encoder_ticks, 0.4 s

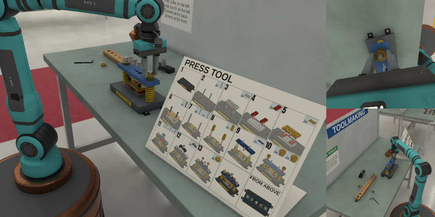R joints 66 -8 103 0 85 -133, 265 -470 1014, 0 -1 -100, -92 39 0, 32. Base. Camera -567 -1053 1418, 74 47 -48, 54 -84 3
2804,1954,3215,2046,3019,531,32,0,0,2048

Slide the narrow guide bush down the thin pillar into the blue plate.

2809,1956,3216,2048,3018,527,23,0,0,2048
